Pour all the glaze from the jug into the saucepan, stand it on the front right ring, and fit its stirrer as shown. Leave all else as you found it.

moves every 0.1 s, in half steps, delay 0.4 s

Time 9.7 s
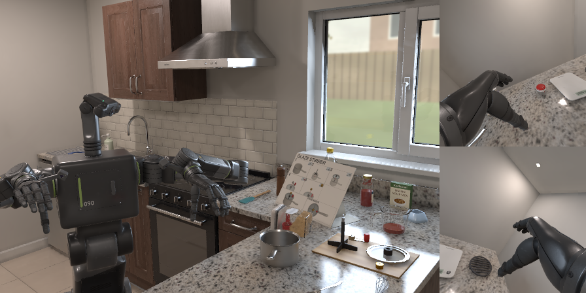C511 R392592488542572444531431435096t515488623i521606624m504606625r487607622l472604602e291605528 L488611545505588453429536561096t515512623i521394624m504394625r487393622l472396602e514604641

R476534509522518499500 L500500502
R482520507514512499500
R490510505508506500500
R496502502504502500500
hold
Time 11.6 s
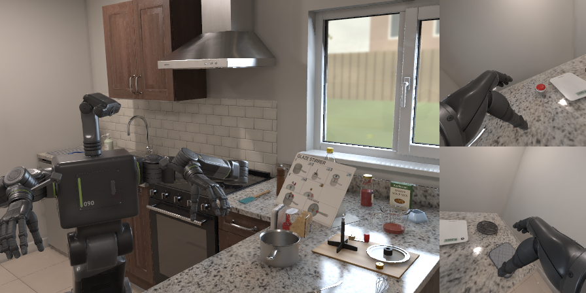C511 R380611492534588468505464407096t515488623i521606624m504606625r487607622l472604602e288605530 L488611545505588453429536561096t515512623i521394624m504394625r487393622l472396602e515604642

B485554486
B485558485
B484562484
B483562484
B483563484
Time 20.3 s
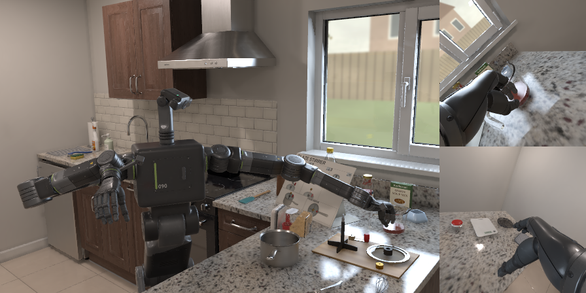C511 R424611542529588463492464407096t515488623i521606624m504606625r487607622l472604602e338605593 L679673673532593518419537455011t515463624i521434626m504442626r487440621l473432609e578614693

Lt501491496i500507498m500504498r500501500
Lt502479490i500513496m500508496r500502499l500502500
Lt504470484i499517494m500510495r500504499
Lt503473485i499515495l500503499
L496496500m501510495
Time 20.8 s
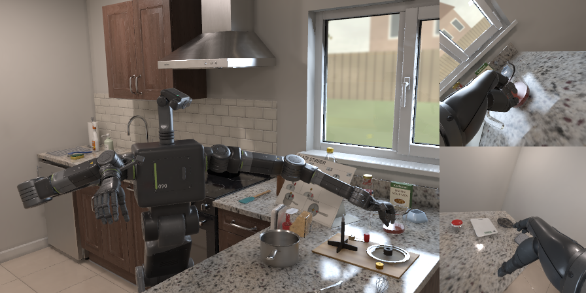C511 R424611542529588463492464407096t515488623i521606624m504606625r487607622l472604602e338605593 L679673673532593518419537455006t515459624i521434626m504442626r487439621l473432609e578613693

Li500516494m501511495r501503499l500503500
L496490500t502475486l499502500
L496476500m501511495
L498460500
L498448502
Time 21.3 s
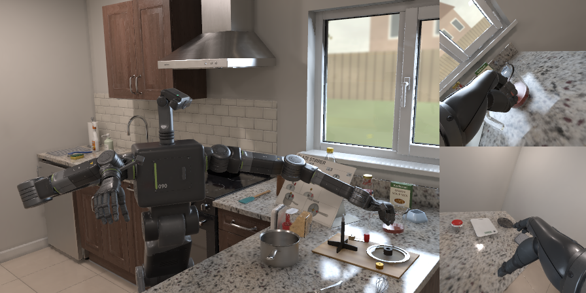C511 R424611542529588463492464407096t515488623i521606624m504606625r487607622l472604602e338605593 L679673673532593518419537455000t516454622i520438625m503443625r487441621l473434609e578613693

L496452504
L496466502l500502500
L496482500502500498500
hold
hold
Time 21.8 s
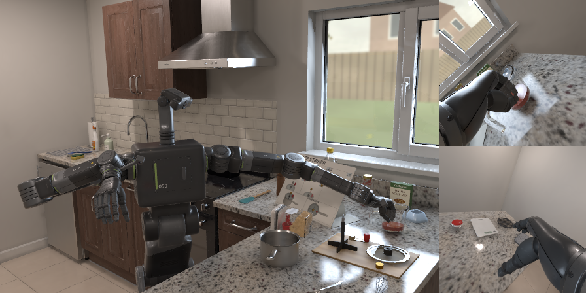C511 R425611542529588463492464407096t515488623i521606624m504606625r487607622l472604602e338605593 L679668672532593518419536454000t517455622i521438625m504444625r488442620l473435609e579611695

hold
Lt500474486l501502500
hold
L496492502
hold
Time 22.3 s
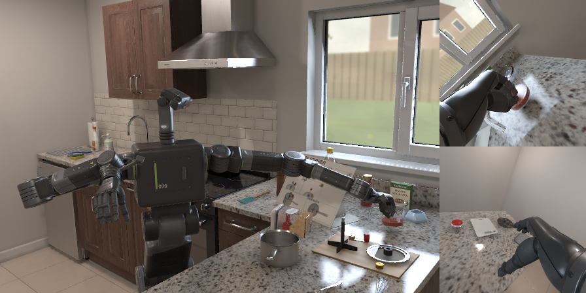C511 R425611542529588463492464407096t515488623i521606624m504606625r487607622l472604602e338605593 L679664673532593518419537454000t517455622i521438625m504445625r488442620l473436609e579610696

L496492502502500498500
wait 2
L496464500t499474486m501509496
L496432500502500498500
L496400502
L496388500
L496380500
L496378500
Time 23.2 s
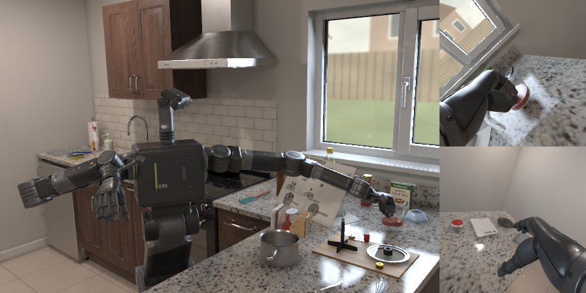C511 R425611542529588463492464407096t515488623i521606624m504606625r487607622l472604602e338605593 L679663673532593518419537455000t517455623i521438625m504445625r488443620l474436609e579609697

Re504500496 L496380500e502476492
L498380498502500498500
L498384498t498474486m500509495
L496394498
L496412500
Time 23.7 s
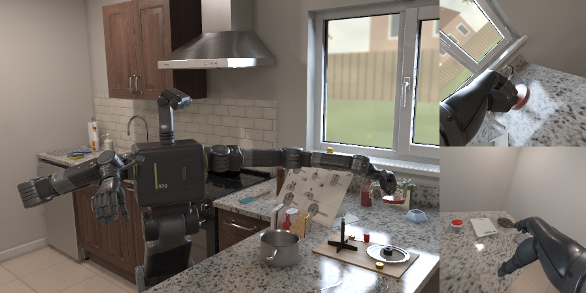C511 R424611542529588463492464407096t515488623i521606624m504606625r487607622l472604602e338605593 L679636673532593518419537454000t517455623i521438625m505445626r488442620l474436609e579603701

L496432500
L496460500
hold
hold
hold
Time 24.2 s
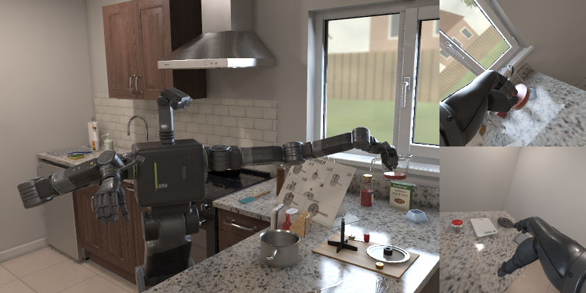C511 R424611542529588463492464407096t515488623i521606624m504606625r487607622l472604602e338605593 L679609673532593518419537454000t517455623i521438625m504445625r488442620l474436609e579598694

hold
Lt497474486
L494492498
hold
hold
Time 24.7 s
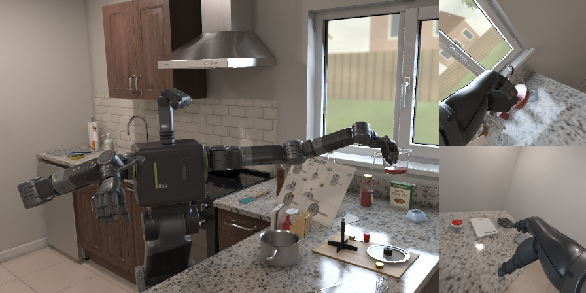C511 R425611542529588463492464407096t515488623i521606624m504606625r487607622l472604602e338605593 L679605673532593518419537454000t517455623i521438625m504445625r488442620l474436609e579596693

hold
L475496485502510498500
L452500469504520498500
L428506456506530500500
L416508451504534502500
L407512445504538502500
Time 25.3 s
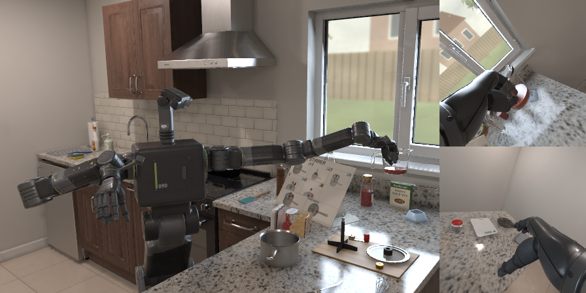C511 R424611542529588463492464407096t515488623i521606624m504606625r487607622l472604602e338605593 L679605673532593518419537454000t516455623i521438625m504445625r488442620l474436609e579596693

L405512443506540502500
L407512441506540502500e487498549
L409510439504540502500e490502540
L411510441504540502500t496475486l500502499e490504532
L411508441504540500500
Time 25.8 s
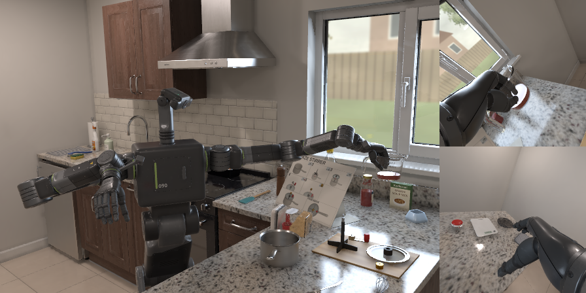C511 R424611542529588463492464407096t515488623i521606624m504606625r487607622l472604602e338605593 L663608661536593512410538477000t516455623i521438625m504445625r488442620l474436609e577598710

L409510441506540500500
L407510439506540502500l500501500
L411508441504540502500
L413508441504540500500
L411508441504540500500
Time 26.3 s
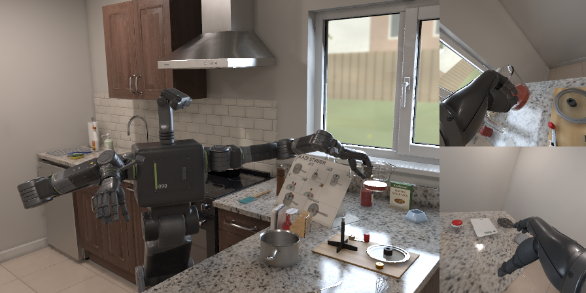C511 R424611542529588463492464407096t515488623i521606624m504606625r487607622l472604602e338605592 L640613646537593503408537511000t516455623i521438625m504445625r488442620l474436609e574598720

L409510439504540500500
L411510441504540500500
L411510441504540500500
L417508443502538502500
L423506448502534500500
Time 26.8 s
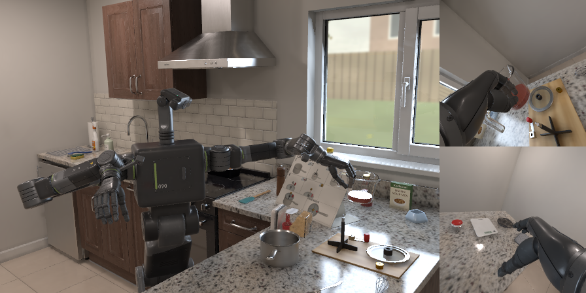C511 R424611542529588463492464407096t515488623i521606624m504606625r487607622l472604602e338605592 L618617630535594494417534544000t516455623i521438625m504445625r488442620l473435609e573597721

L436504459502528500500
L453502471502520500500
L475498487
L488494495498504498500
hold
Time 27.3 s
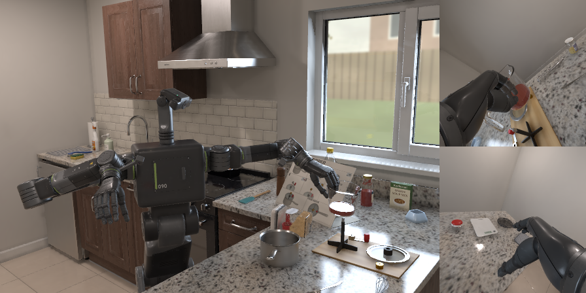C511 R424611542529588463492464407096t515488623i521606624m504606625r487607622l472604602e338605592 L596621615529595486436530570000t516455623i521438625m504445625r488442620l473435609e575598717

hold
hold
L496494500498500498500
B499500500
B493497503
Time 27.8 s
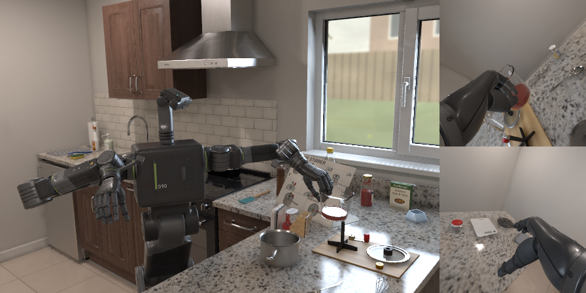C511 R424611542529588463492464407096t515488623i521606624m504606625r487607622l472604602e338605592 L590623611527595484443529576000t516455623i521438625m504445625r488442620l474435609e575598715

B482492509
B470486515
Lt496475487r499501500l499502500 B459481520
B450476524
L494490506 B444474527
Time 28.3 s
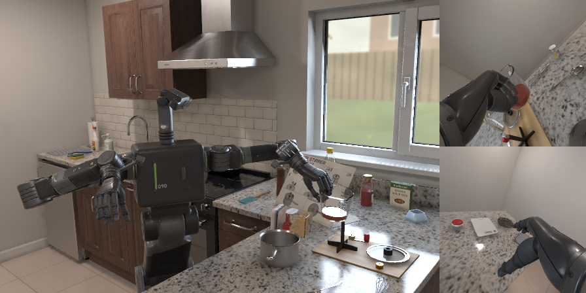C511 R425611542529589464492465407096t515488623i521606624m504606625r487607622l472604602e338605593 L590623612527595484442529576000t516455623i521438625m504445625r488442620l474435609e575598716

B443473528
B445474527
B451476524
B458480521
B468485516
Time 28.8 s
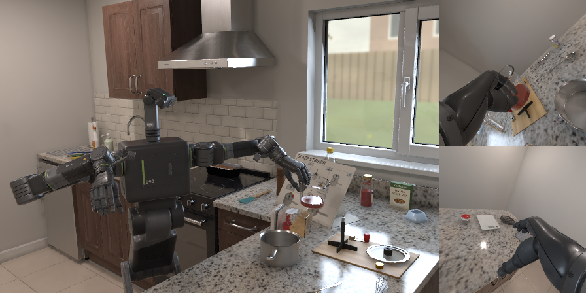C511 R415611562532588466500464407096t515488623i521606624m504606625r487607622l472604602e326605603 L575622645529595486436530571000t516455623i521438625m504445625r487442621l473435609e554598743

B480491510
hold
L506498492500500498500
hold
hold
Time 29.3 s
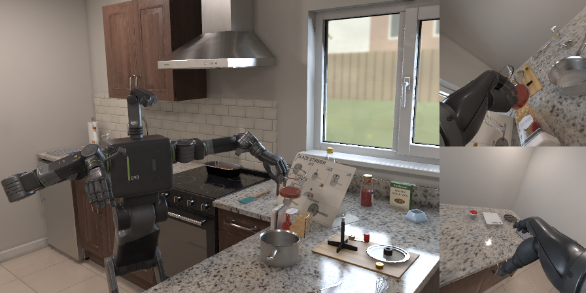C511 R406611578535588468507464407096t515488623i521606624m504606625r487607622l472604602e315605612 L559622673530595488431530566000t516456623i521438625m504445625r487442621l473435609e529598771

hold
hold
Lt495475487r500502500l500503499
hold
hold
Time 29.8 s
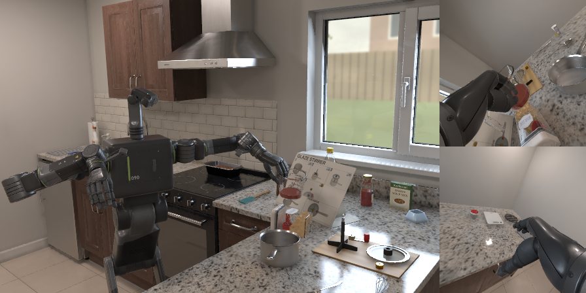C511 R408611577535589469507464407096t515488623i521606624m504606625r487607622l472604602e314605613 L560623672530595489431529566000t516455623i521438625m504445625r487442621l473435609e528598773

hold
L500498494502508496500t495475486r501503499l499501500
L505502490506518496500
L509506486510526497500
L513510483512532495500
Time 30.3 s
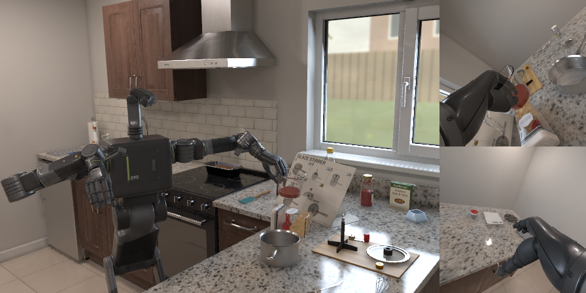C511 R407611577535588469507464407096t515488623i521606624m504606625r487607622l472604602e314605613 L559622673530595488431530566000t516456623i521438625m504445625r487443621l473436609e527598773

L513512479514536495500
L513512479514536495500
L513512479514536495500
L515512479514536495500
L515512479514538495500
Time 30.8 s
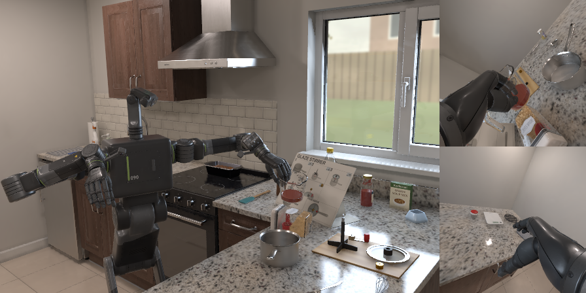C511 R407611577535588469507464407096t515488623i521606624m504606625r487607622l472604602e314605613 L562625670529595490446525580000t516455623i521438625m504445625r488443621l473435609e528598772

L513510479512538493500
L513510479515536491500
L513508479515534491500
L513506477517534489500
L513502477517534487500
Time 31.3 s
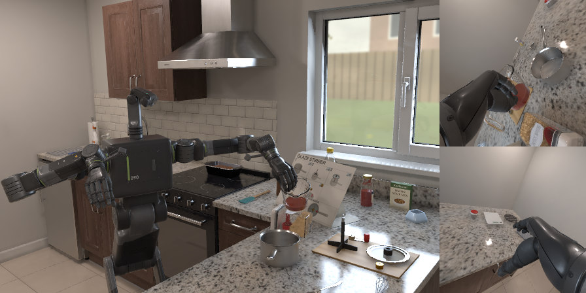C511 R407611577535588469507464407096t515488623i521606624m504606625r487607622l472604602e314605613 L567630664529596494476513596000t515455623i521438625m504445625r488443621l473435609e531599766

L513498475519532483500
L511494475519528481500
L509488474519522475500
L507482474518518471500
L503480476518518467500t495476487r500504498l500503500
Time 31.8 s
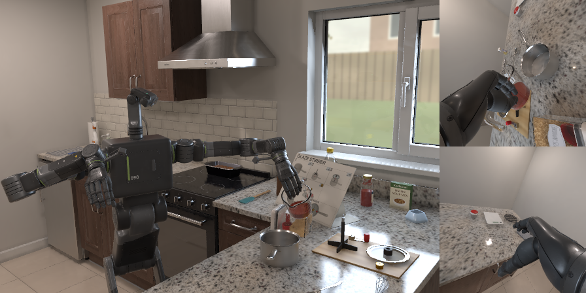C511 R407611577535588469507464407096t515488623i521606624m504606625r487607622l472604602e314605613 L572634659535594499507499600000t515455623i521438625m504444625r488443621l473435609e534602756

L501480474518518467500e506490458
L499482474520516467500e504488460
L497484474518516467500
L493486474516518469500
L489488473516518469500
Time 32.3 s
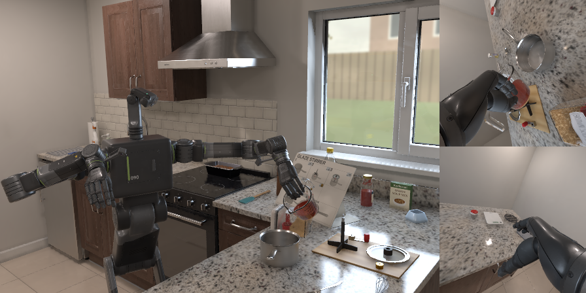C511 R407611577535588469507464407096t515488623i521606624m504606625r487607622l472604602e314605613 L576632652556583507523477595000t515455623i521438625m504444626r487442621l473435609e536602744

L487488473516516467500
L483490473516516465500
L483490475514516467500
L481492477512516467500i500513495l500504499
L479492479512516465500
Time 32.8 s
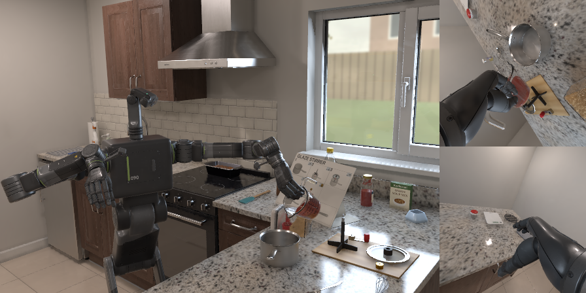C511 R407611577535588469507464407096t515488623i521606624m504606625r487607622l472604602e314605613 L576629645577563509527455585000t515455623i521439624m504444626r487442621l473434609e537601735

L477494481512516465500
L477494481510516464500
L477496483508514464500
L475496485506514462500
L475496489504514462500
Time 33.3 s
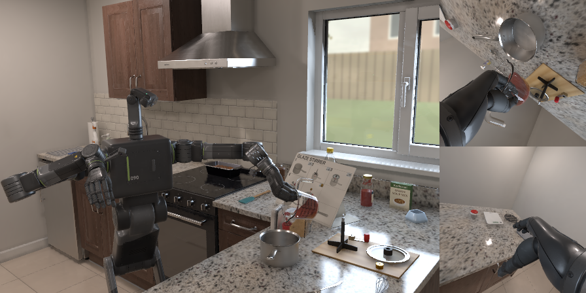C511 R407611577535588469507464407096t515488623i521606624m504606625r487607622l472604602e314605613 L573627638593536503522436574000t515456623i521440624m504444626r487441622l473435609e537601729

L475496489504514462500i499511497l499502500
L472496491502514462500
L472496493500514462500e500504500
L472496495498514462500e500506502
L472498499496514462500
